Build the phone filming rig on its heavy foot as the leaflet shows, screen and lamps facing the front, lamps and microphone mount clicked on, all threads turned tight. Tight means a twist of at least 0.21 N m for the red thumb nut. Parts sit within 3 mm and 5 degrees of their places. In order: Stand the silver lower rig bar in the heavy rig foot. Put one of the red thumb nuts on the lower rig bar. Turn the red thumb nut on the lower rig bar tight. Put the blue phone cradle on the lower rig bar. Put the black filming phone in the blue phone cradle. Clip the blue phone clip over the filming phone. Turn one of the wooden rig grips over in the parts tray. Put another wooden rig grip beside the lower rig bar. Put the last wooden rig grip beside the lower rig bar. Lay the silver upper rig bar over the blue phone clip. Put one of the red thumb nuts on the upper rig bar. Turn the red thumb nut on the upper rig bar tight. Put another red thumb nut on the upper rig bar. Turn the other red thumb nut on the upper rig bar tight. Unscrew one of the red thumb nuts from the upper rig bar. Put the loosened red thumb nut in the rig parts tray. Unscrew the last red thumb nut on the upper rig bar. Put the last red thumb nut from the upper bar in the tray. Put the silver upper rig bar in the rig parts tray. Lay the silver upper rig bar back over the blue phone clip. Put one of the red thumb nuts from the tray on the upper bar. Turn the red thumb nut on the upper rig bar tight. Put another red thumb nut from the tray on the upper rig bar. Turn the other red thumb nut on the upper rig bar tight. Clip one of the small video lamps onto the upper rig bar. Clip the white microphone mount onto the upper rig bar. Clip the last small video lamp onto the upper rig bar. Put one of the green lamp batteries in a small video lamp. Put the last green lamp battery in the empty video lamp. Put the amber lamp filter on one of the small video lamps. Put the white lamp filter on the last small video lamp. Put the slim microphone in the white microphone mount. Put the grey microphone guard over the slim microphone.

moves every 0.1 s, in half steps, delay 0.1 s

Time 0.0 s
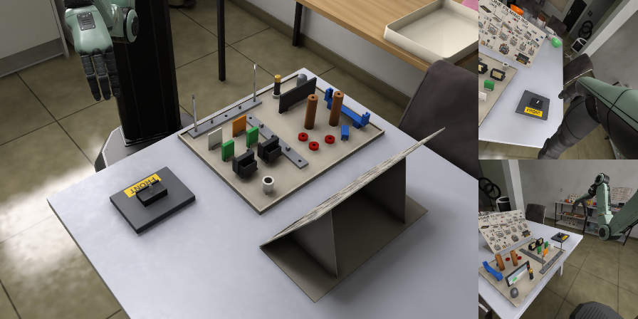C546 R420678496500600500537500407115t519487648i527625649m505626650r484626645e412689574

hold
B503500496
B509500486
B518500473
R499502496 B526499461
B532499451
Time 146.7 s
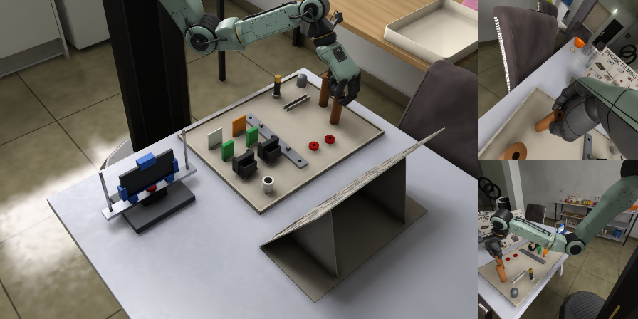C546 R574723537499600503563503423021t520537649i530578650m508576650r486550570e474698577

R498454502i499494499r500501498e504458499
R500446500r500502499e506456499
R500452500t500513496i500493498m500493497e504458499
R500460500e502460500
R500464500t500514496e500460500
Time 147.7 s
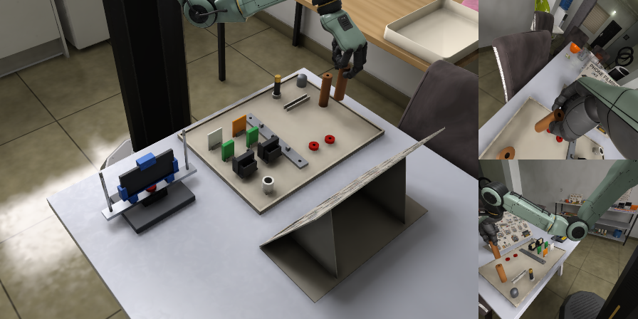C546 R573699538499600503563503423021t520537649i531577650m508576650r486552567e475675577

R500460500e502460500
R500462500e500460500
R500464500e500460500
R498472500e496462503
R498486500e498478500
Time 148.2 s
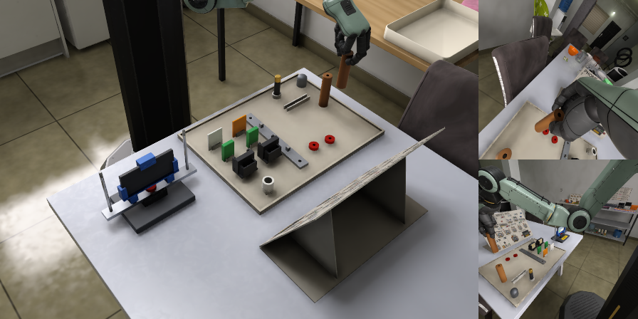C546 R574689538499600503563503423021t520537649i531577650m508576650r486552567e475664577

hold
hold
hold
hold
R498496498
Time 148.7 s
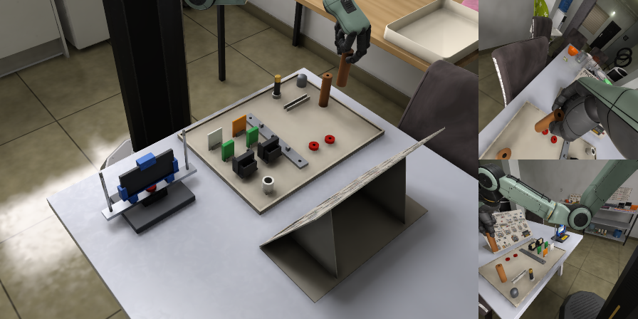C546 R573688538499600503563503423021t520537649i531577650m508576650r486552567e474661577

R483488493
R465478481
R441476469
R423476457
R412480451
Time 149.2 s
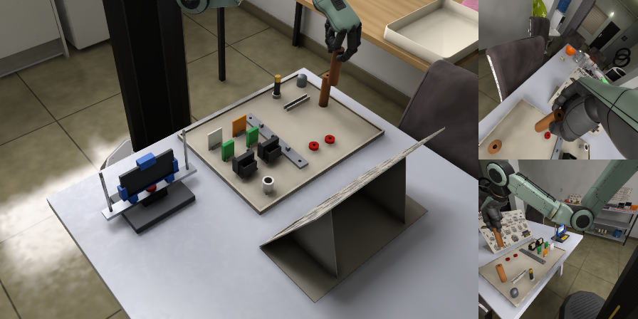C546 R564684532499600502563503423021t520537649i531577650m508576650r486552567e470664575

R405482450
R405484448498502500500
R405484448
R403486448
R403488446
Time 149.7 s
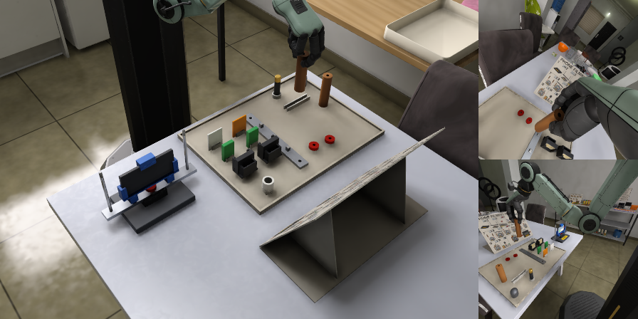C546 R538679518500600502563501422021t520537649i531577649m508576650r486552567e455670572

R403490446
R403490448t502515496i498493498
R403490448500500500500
R405490446
R403492446
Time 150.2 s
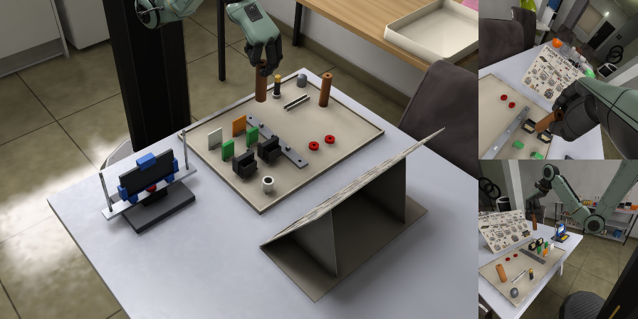C546 R511676504501600502563501422021t520537649i530577650m508576650r486552567e442673570

R403494448
R405494448498500500500
R405494448
R403498448
R405500448
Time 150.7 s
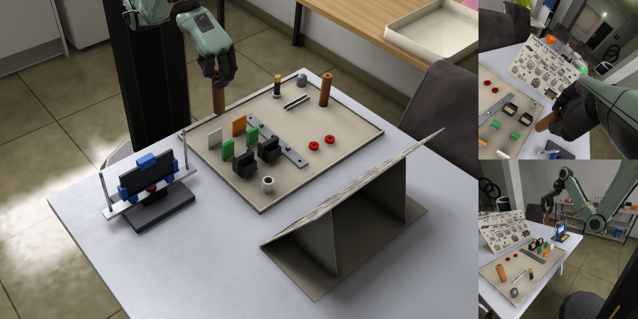C546 R484674489501600501563500422021t520537649i530577650m508576650r486552567e433674567

R416504454
R431508462t500515495
R456514474
R476516487
R491512497
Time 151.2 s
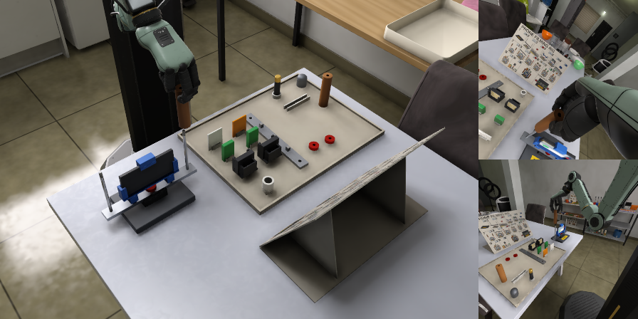C546 R466677479501600501563500422021t520537648i530577650m508576650r486552567e427674563

hold
hold
hold
R502506500498500500500
R502512500496500499500
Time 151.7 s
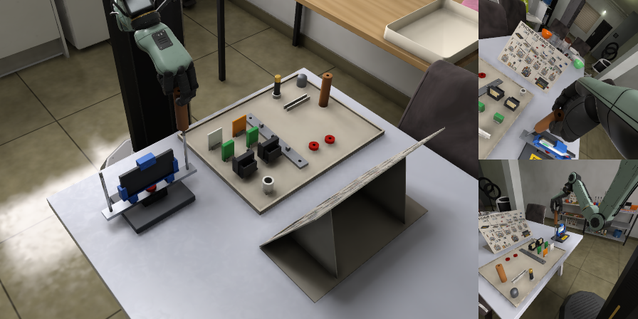C546 R465678479501600501563500422021t520537648i530577650m508576650r486552567e426674564

R502514500
R500518500
R500532500
R500544500
R500554500
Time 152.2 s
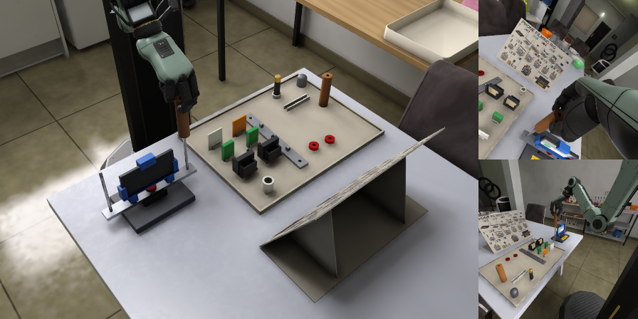C546 R465685479501600499563499422020t520537648i530578650m508576649r486552567e426675568

R500560500t500514496
R500560500
R498560500
R498560500
R500560502
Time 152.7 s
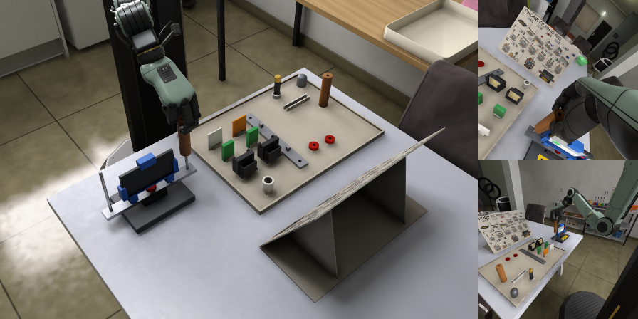C546 R465701479501600500563499422020t519537648i530578650m508576649r486552567e424677576

R500556502
R500550502
R500536500
R500520500
R500510500
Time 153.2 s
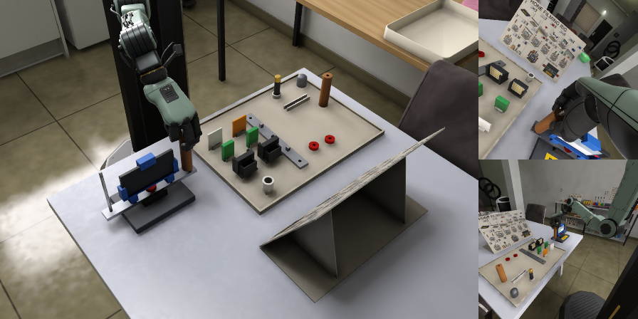C546 R465714479501600499563499422020t519537648i530578650m508576649r486552567e423677581

hold
hold
hold
Rt500507499i500496499m500497499
Rt499500500i500499500m500499500
Rt500500499i500501500m500501500
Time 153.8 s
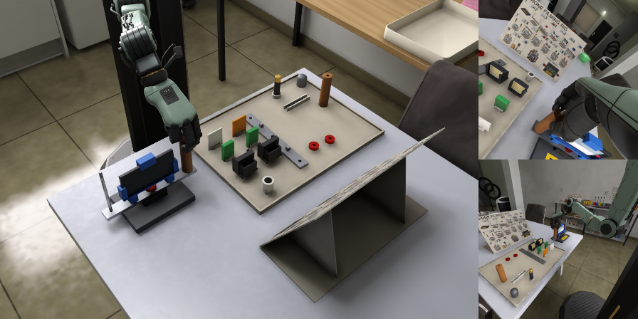C546 R465715479501600499563498422021t519536649i531577650m508576650r486552567e423677581

Rt500500499
Rt501500500i500501500m500501500
Rt500499500i500501500m500502500
Rt500495500i500505500m500506500r500500501
Rt500492500i500507500m500507500r500498505
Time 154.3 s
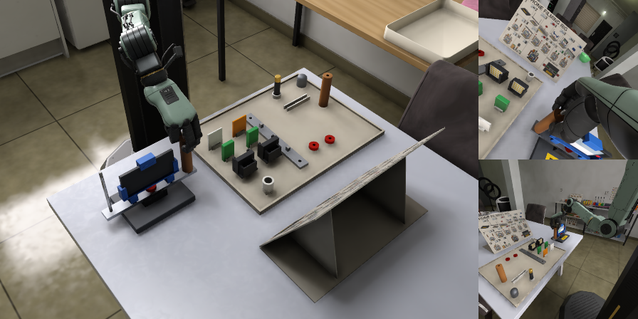C546 R465715479501600499563498422026t519534648i531580650m508578650r486552567e422677581

Rr500499506
Ri500502500m500503500r500499506
R500488500i500499500r500499506
R500466500i500499500r500498505
R502442502r500498504
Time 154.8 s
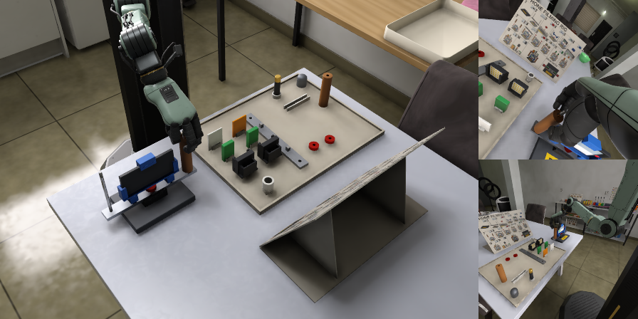C546 R465713479501600499563499422039t519527648i531585650m508585650r487550577e423677581

R505422503
R525430518
R558460546
R581488565502502502500
R587500570
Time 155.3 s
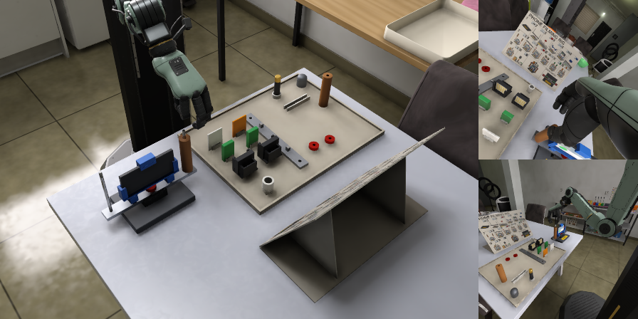C546 R474698486501600499563499422039t519527648i531585650m508585650r487548580e424677579

R587504568
R585506568502500500500
R583506566502500500500
R583508566
R585510568502500500500
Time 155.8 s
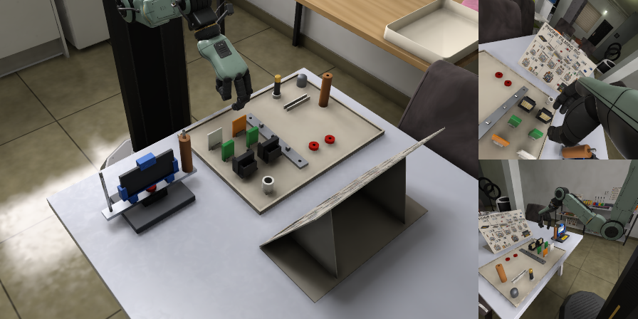C546 R498700505499600500562500421039t519527648i531585650m508585650r487548580e425678585

R585512568
R585512568
R585512568502500500500
R583514566
R585514566
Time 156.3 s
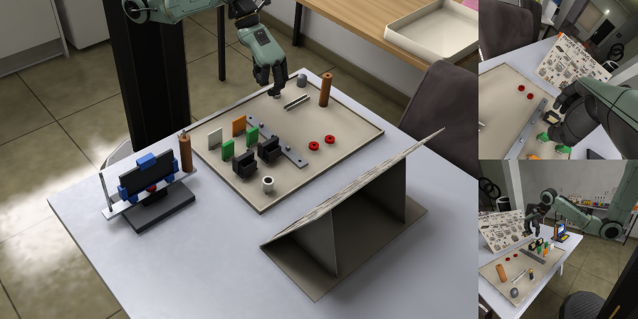C546 R522703524498600500561501421039t519527648i531585650m508585650r487548580e430677585

R585514568502502500500
R585514568
R583516566
R583518566
R583518566502500500500
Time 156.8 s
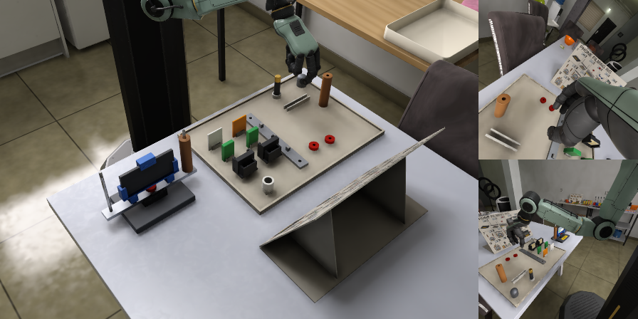C546 R545708542498600501560502420039t519527648i531585650m508585650r487548580e444675584

R583520566
R578522561
R567524555502500498500
R548524539
R523524519
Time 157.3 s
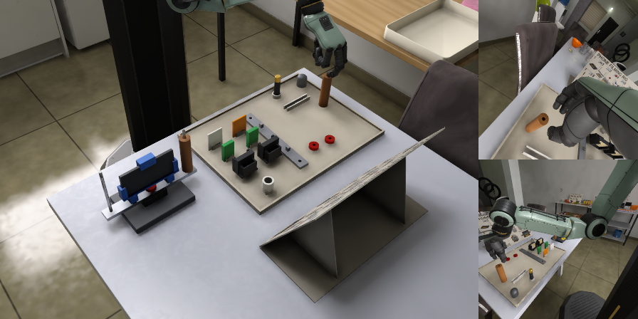C546 R566714559498600502560503420039t519527648i531585650m508585650r487548580e460670587

R507518507
R502508502
hold
R500500498
hold
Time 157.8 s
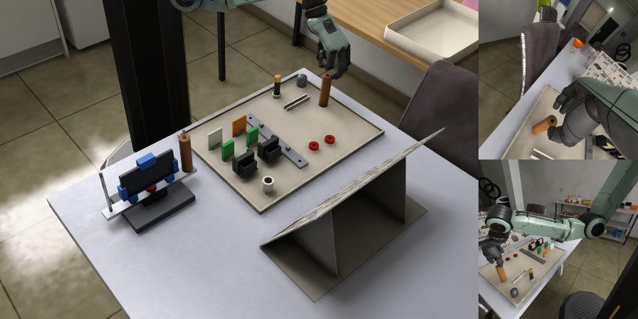C546 R569717561498600502560503420039t519527648i531585650m508585650r487548580e463669588

hold
hold
R498500498
hold
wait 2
R500512502500502502500
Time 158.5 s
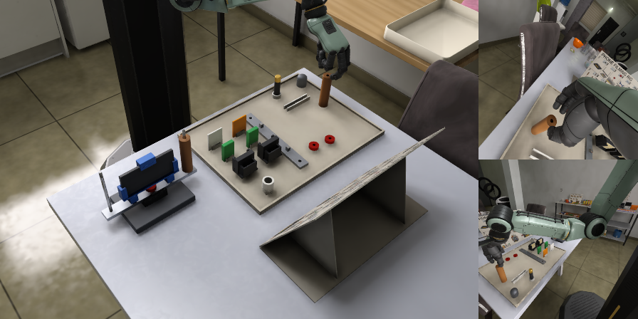C546 R568717560498600502560503420039t519527648i531585650m508585650r487548580e462669587

R498526502
R498532500
R498530500
R500522500
R500514500
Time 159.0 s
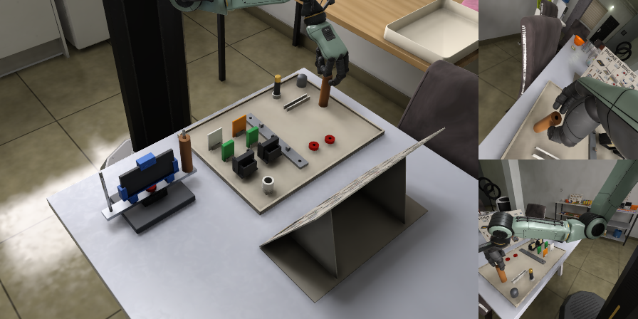C546 R568723561497600502559503420039t519527648i531585650m508585650r487548580e462669587

R500506500
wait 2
R500500500
Rt500501500i500499500m500499500
Rt500504500i500496500m500495500
Ri500496500
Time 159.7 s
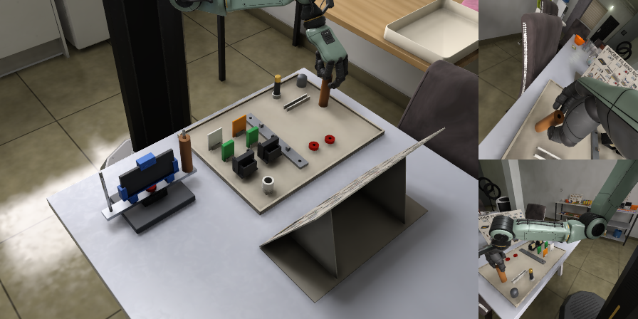C546 R568725561497600502559503420038t519527648i531584650m508585650r487548580e462669587

Rt500503500i500496500m500495500
Rt500503500i500496500m500495500
Ri500496500m500495500
Rt500503500i500496500m500495500
Rt500503500i500496500m500495500
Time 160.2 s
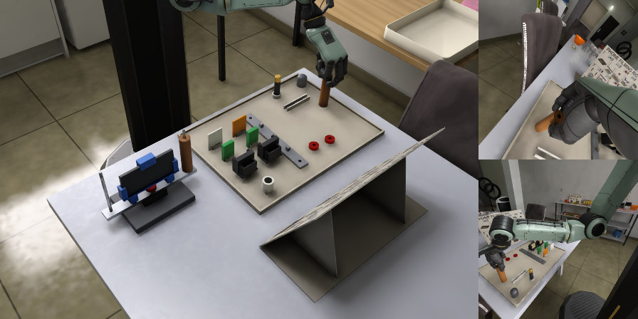C546 R568725561497600502559503420025t519532648i531577650m508576650r487548580e462669587

Rt500500501i500495500m500495500
Rt500502500i500499500m500499500
Rt501509498i500498499m500498498r500501498
Rt502516496i499496498m500496497r500500496
Ri499494498m500494497
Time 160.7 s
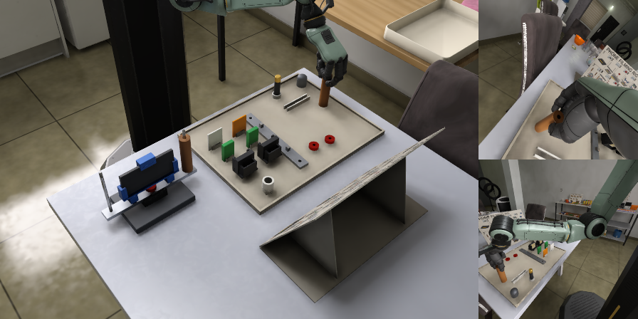C546 R568725561497600502559503420022t519534649i531575650m508573650r487549578e462669587

Rt501515497i499492498m500492498r500500497
Rr500500497
Rt501514496r500500497
Rr500501497
Rr500501497
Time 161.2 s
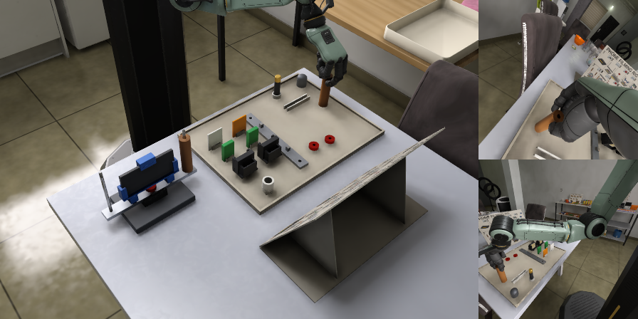C546 R568725561497600502559503420020t520535649i531575650m508573650r487549573e462669587

hold
R496490499r500501497
R489472494
R477456479
R456448464r500502499
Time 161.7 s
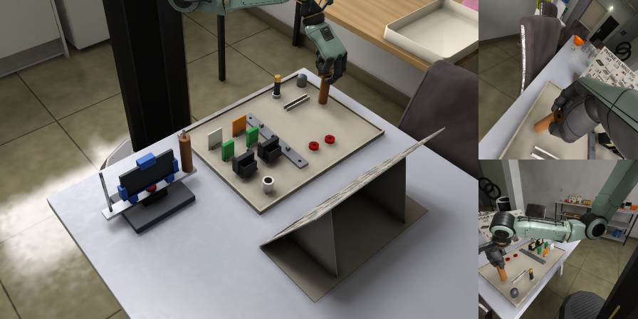C546 R567721559498600502559503420020t520535648i531575650m508573650r486550569e461669587

R440448452
R431450444
R426452440
R424454439500498502500
R424458437
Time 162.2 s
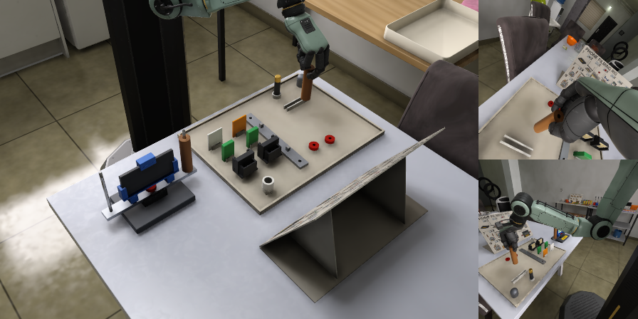C546 R549707545498600502560503420020t520535648i531575650m508573650r486552568e449674584

R424462437
R424464437
R422464437
R422464437
R421464435
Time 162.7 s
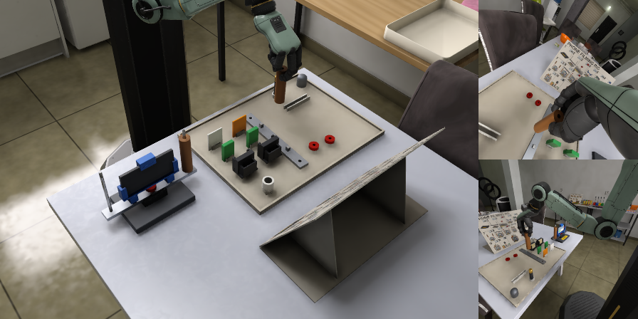C546 R527697528498600503560503420020t520535648i531575650m508573650r486552568e438676582

R421468435
R421468435
R421468435
R422470437500498500500
R422472437
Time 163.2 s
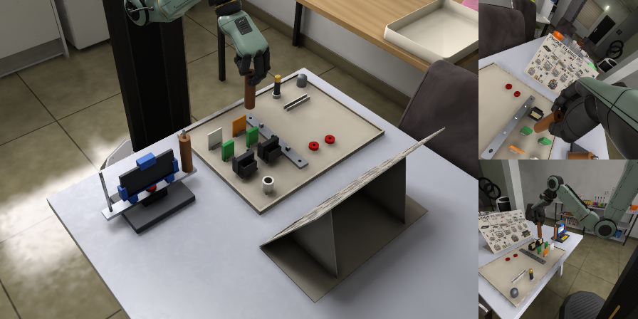C546 R505687510498600503560503420020t520535648i531575650m508573650r486552568e433677580

R421472435498500502500
R421472435
R421472435
R421474435
R419474433
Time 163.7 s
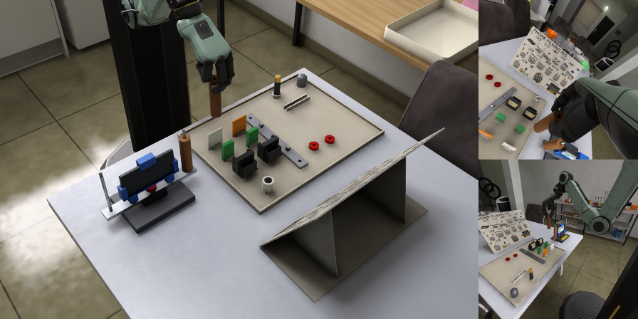C546 R483680492498600502561503421020t520535648i531575650m508573650r486552568e431676572

R419476433
R419478435
R419478435
R419480435
R419482433
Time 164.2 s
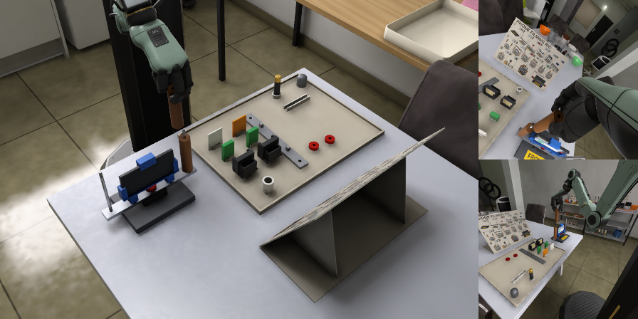C546 R460674474498600503561503421020t520535648i531575650m508573650r486552568e427672558

R419484433500498500500
R419486433
R417488434498500502500
R417494434
R419502435
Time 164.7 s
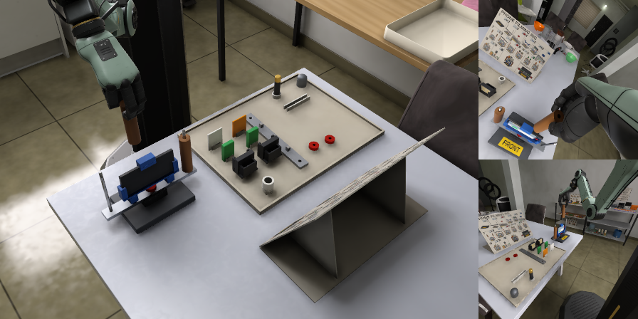C546 R437670455498600503562503422020t520535648i531575650m508573650r486552568e419666543

R426512440498500500500
R438524451
R459532468
R481530485
R497522496
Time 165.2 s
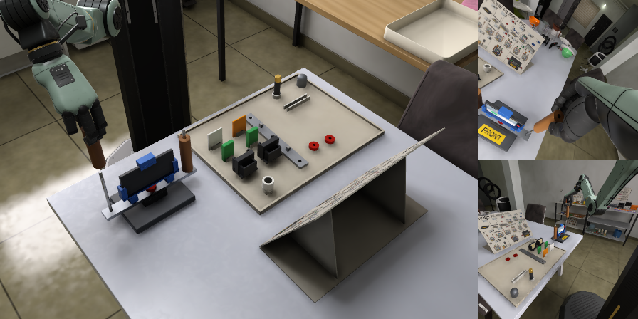C546 R421676442498600503562503422020t520535648i531575650m508573650r486552568e411661535

R502510502
hold
hold
hold
R502504500498500500500
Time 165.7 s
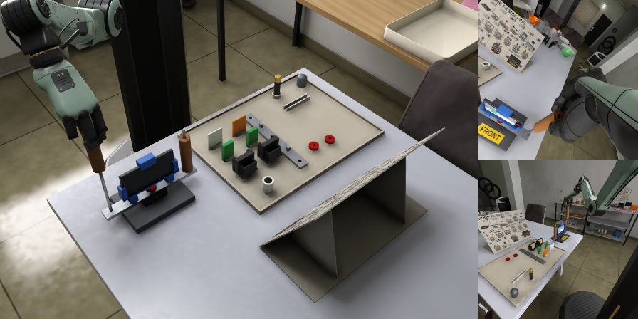C546 R421678442497600502562503422020t520535648i531575650m508573650r486552568e411661536

R502508500496500501500
R502510502496500501500
R500514502
R500518500
R500524500
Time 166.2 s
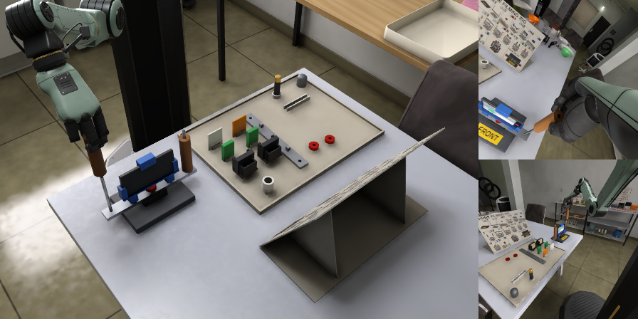C546 R421681442497600499562501421020t520535648i531575650m508573650r486552568e412663538

R500538500
R500550500
R500554500
R500556500
R500556502
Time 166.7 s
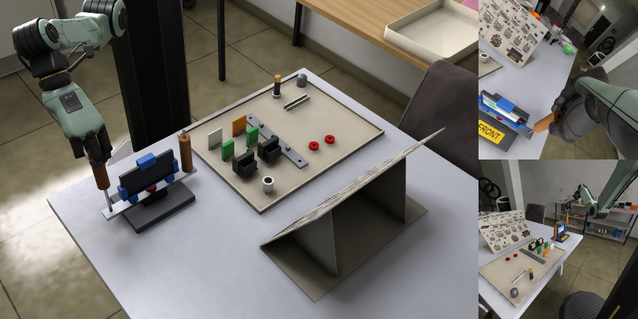C546 R421693442497600500562502422020t520535648i531575650m508573650r486552568e412665542

R500556502
R500556500
R500556500
R500552500
R500544500
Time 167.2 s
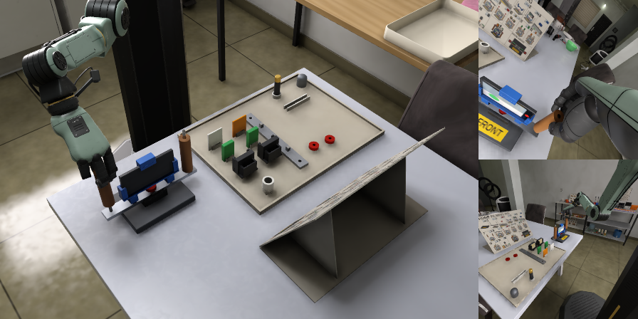C546 R421709442497600500562502422020t520535648i531575650m508573650r486552568e413667546

R500530500
R500518502
R500508502
hold
hold
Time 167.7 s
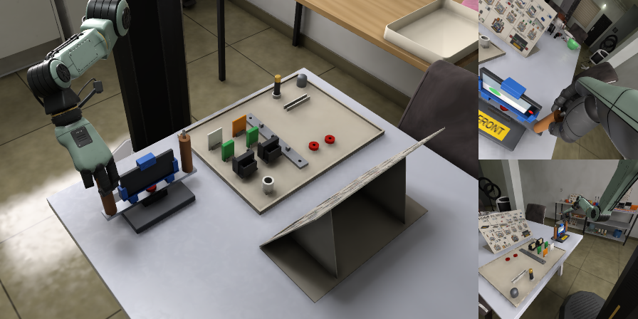C546 R421715442497600499562501422020t520535648i531575650m508573650r486552568e413668547

hold
Rt501511497i499494498m500494497
R500502500t500504499i499498499m500498499
Rt500499500i500501500m500501500
hold
Ri500501500m500501500
Rt500499500i500501500m500501500
Rt500497500i500503500m500503500
Rt500494500i500506500m500508500r500498503
Rt500496500i500505500m500508500r500497507
Rt500499500m500505500r500497508
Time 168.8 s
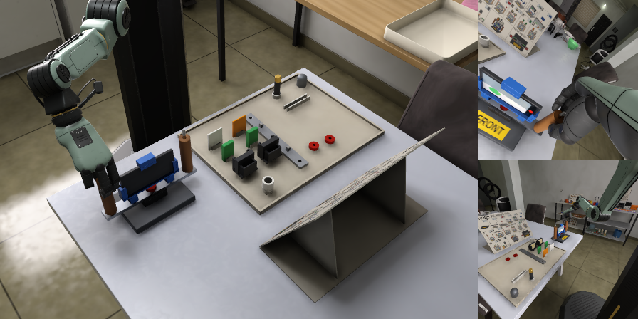C546 R421715442497600499562501421030t520530649i531580650m508578650r487552569e413668547

R500496500t500502500i499500500m500501500r500499507
R500478500r500500505
R500458500r500500503
R502442502500498500500
R505438503
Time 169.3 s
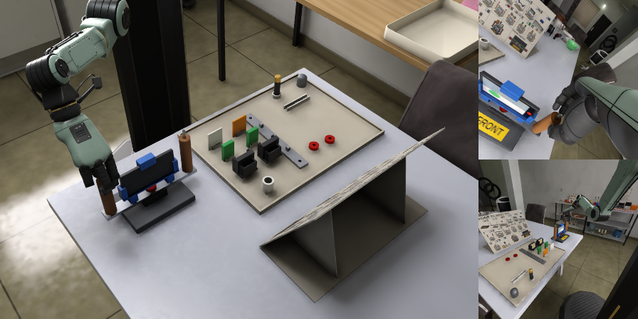C546 R421711442497600499562501421034t520530649i530582650m508583650r487549579e413668547

R507448503
R504466501502498498500
R502484500
R500496500500500500500
hold
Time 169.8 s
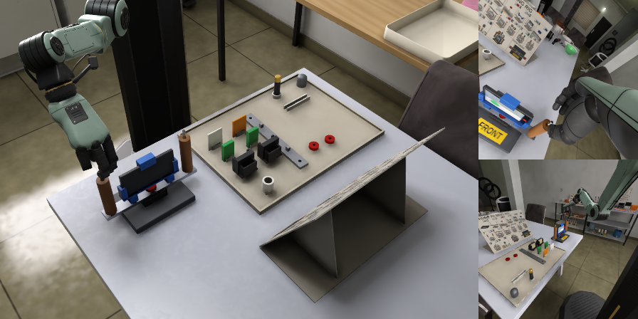C546 R422699443498600499563501422033t520530649i530582650m508583650r487549579e413667545

R500500500
hold
Rt500496501i500506502m499495497
Rt500483503i497521503m498480483
Rt500472502i495533501m499472463
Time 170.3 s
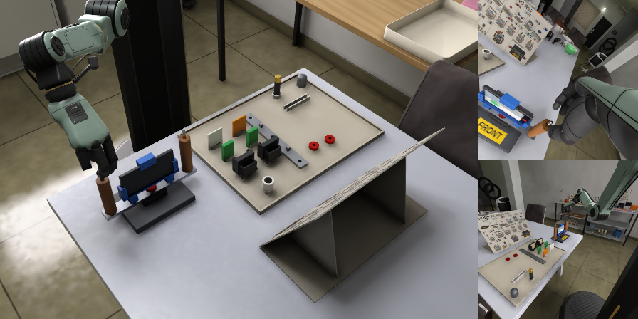C546 R422699443498600499563501422036t519527649i530587651m508578648r487549579e413667545

Rt500465498i492530498m501479452
Rt500474496i493520495m501492462
Ri495509497m501498483
Rm500499493
Rm500500496
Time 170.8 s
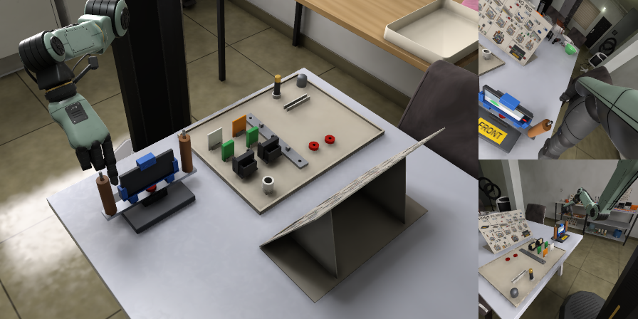C546 R422699443498600499563501422080t519488648i521622650m508552593r487549579e413667545

hold
hold
R514488510500494500500t500506501i499498500
R530476522500488500500t500509501i499495501
R548478535500480500500t500511501i500493501
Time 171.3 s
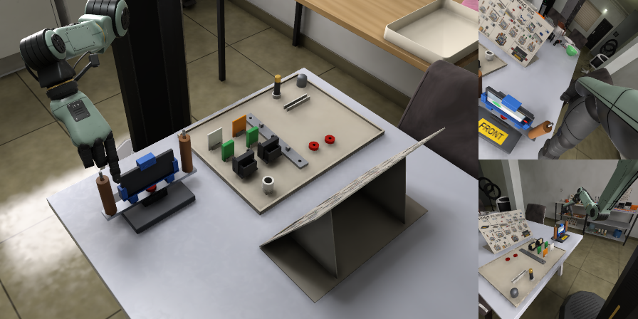C546 R424697444498600499565501424077t520491648i520621650m508552589r487549579e413667545

R566484549500472498500t500511500i500494500
R579490557500466498500t500511500i500495499
R584498560502464498500t500510500
R586502560502464498500t500509497
R586506562502464498500t501510490i500497499
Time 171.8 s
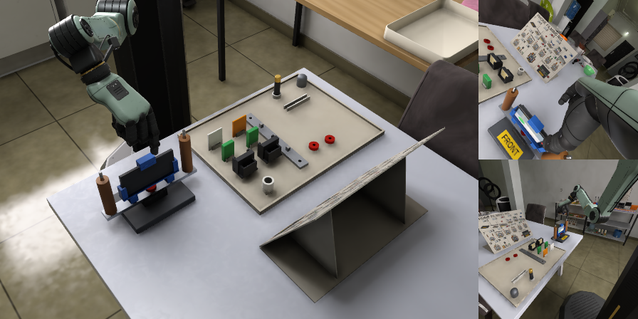C546 R444694458499600498584500446053t520508649i520609651m508552589r487549579e418670550

R584508562502464498500t502510484i500493499
R584510562501464496500t502508484i500491495
R586512562501464496500t501506490i500490489
R586514560502464498500t500507496i501491485
R586518560502464498500t500509499i502492486
